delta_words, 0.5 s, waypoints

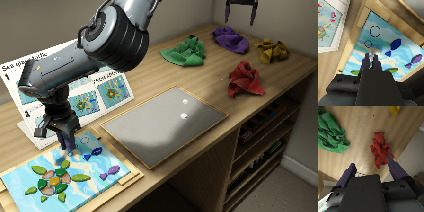R 336 454 1191, 0 100 0, 95 0 -30, 94. L -286 642 640, 0 100 1, 88 0 -48, 13. Base. Camera 708, 0 61 80, 100 1 0

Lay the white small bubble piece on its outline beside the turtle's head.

R right 0 L down 9 near 1 tipaway 0 close 13 B500500500
